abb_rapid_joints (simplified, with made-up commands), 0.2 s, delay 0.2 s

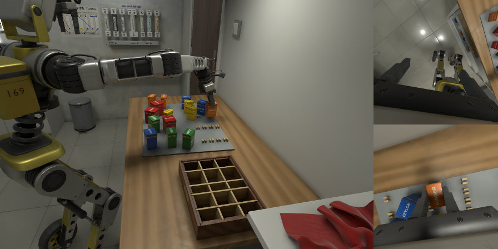R joints 97 41 -111 54 -93 69 61, 618 -424 106, 24 -25 -94, -72 -69 0, 31. L joints -9 139 42 101 144 -100 39, 325 240 411, 0 0 -100, 0 -100 0, 110. Torso joints 373. Base. Camera -294 -850 507, 75 47 -47, 55 -83 4
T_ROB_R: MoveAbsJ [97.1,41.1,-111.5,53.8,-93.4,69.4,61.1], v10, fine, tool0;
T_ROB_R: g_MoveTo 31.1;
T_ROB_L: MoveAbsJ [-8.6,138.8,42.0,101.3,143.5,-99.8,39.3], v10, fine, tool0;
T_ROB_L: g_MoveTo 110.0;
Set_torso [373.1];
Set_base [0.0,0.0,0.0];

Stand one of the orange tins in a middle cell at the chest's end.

T_ROB_R: MoveAbsJ [107.9,51.0,-110.3,64.1,-94.3,78.7,58.9], v300, fine, tool0;
T_ROB_R: g_MoveTo 0.0;
Set_base [0.1,0.0,0.0];
